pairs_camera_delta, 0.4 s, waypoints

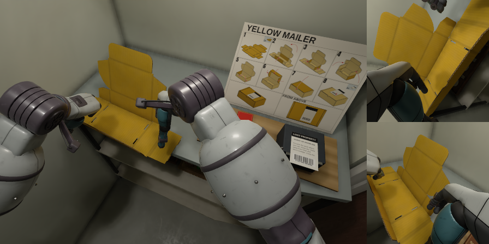R -67 16 589, -26 68 68, -10 -72 68, 96, tips 21 0 154, 30 117 155, 6 117 154. L -335 -3 623, -52 36 77, -48 62 -62, 42, tips 22 -15 154, 22 -101 155, 8 -54 93. Base. Camera 1463, -1 -59 -81

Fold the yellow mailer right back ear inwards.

R: position x=+11 y=-2 z=+17 rotation rx=-4.0 ry=+1.2 rz=+17.7 grip=-27 thumb thumb_x=+0 thumb_y=+15 thumb_z=+0 index index_x=+0 index_y=-14 index_z=+0 middle middle_x=+0 middle_y=-16 middle_z=+0 | L: position x=+0 y=-11 z=+11 rotation rx=-1.9 ry=+13.2 rz=+12.6 thumb thumb_x=+0 thumb_y=+1 thumb_z=+0 middle middle_x=+0 middle_y=+0 middle_z=+0 | base forward=+0 left=+0 turn_left=+0.0
